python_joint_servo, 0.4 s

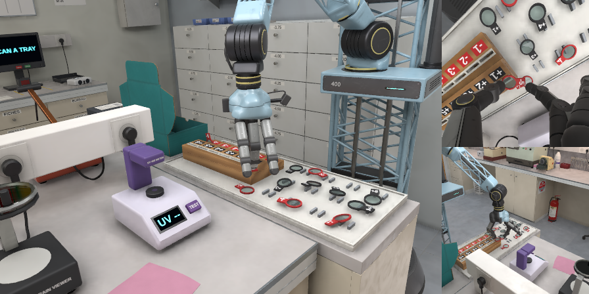R joints 26 44 33 97 -30 48 -25, 756 -25 93, 0 1 -100, 70 71 1, 41, tips 0 -33 176, 30 124 157, 0 31 178, -30 124 157. Torso joints 597. Camera 1427 468 430, -70 -62 -35, -65 76 -5
arm.servo_j([0.450, 0.770, 0.582, 1.699, -0.524, 0.837, -0.433])
arm.gripper.move(0.041)
arm.move_thumb(0.000, -0.033, 0.176)
arm.move_index(0.030, 0.124, 0.157)
arm.move_middle(0.000, 0.031, 0.178)
arm.move_ring(-0.030, 0.124, 0.157)
torso.move(0.597)

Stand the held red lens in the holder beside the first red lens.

arm.servo_j([0.268, 0.775, 0.436, 1.607, -0.530, 0.993, -0.058])
arm.gripper.move(0.029)
arm.move_thumb(0.000, -0.027, 0.176)
arm.move_index(0.030, 0.124, 0.158)
arm.move_middle(0.000, 0.025, 0.178)
